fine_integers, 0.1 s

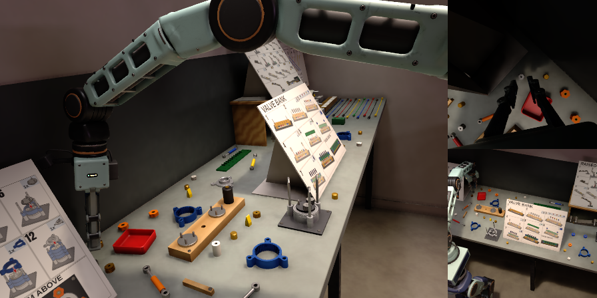R 729 167 70, 11 18 -98, 84 -55 -1, 28. Base. Camera 181 474 411, 50 -80 -31, -86 -49 -12
72936,16733,7039,-26590,-14415,-2741,2848,0,0,0

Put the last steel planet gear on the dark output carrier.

73351,17221,5439,-26332,-14890,-2828,2851,-9,2,3
